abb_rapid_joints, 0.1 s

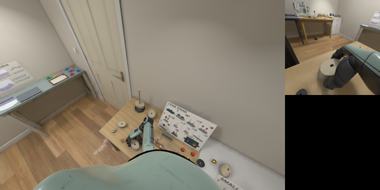R joints -25 10 66 36 -105 -86, 305 224 25, -40 -23 -89, -51 86 0, 81, tips 20 7 148, 31 104 150, 8 111 149, -13 49 77. Torso joints 772. Base. Head 28 48. Camera 100 37 991, 59 32 -74, 47 -88 0
MoveAbsJ [-24.5,10.4,66.4,35.7,-104.9,-86.0], vmax, fine, tool0;
g_MoveTo 81.3;
Set_thumb [20.0,6.7,148.4];
Set_index [30.5,103.7,149.9];
Set_middle [7.8,110.5,149.5];
Set_ring [-13.2,48.8,76.6];
Set_torso [772.4];
Set_base [0.0,0.0,0.0];
Set_head [28.2,47.8];

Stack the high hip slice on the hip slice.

MoveAbsJ [-24.6,9.4,70.6,36.2,-107.5,-84.0], vmax, fine, tool0;
g_MoveTo 64.6;
Set_thumb [19.7,18.9,148.4];
Set_index [30.5,99.2,149.9];
Set_middle [7.8,99.5,149.5];
Set_ring [-13.2,48.8,73.7];
Set_base [0.1,0.0,0.0];
